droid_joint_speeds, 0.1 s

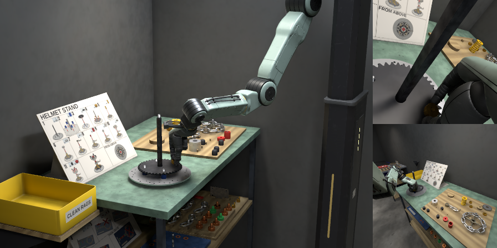R joints -70 30 64 -38 -104 110, 401 476 66, 8 3 -100, 71 -71 3, 12, tips 20 34 148, 21 78 150, 9 54 76, -13 51 68. Torso joints 777. Camera -607 2163 763, 48 -84 -27, -87 -49 0

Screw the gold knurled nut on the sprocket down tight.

[0.05, -0.57, 0.89, -0.01, 0.74, -1.41, 0.90, 0.000, 0.000, 0.000, 0.000, 0.000, 0.000, 0.000, 0.000, 0.000, 0.000, 0.000, 0.000, 0.000]
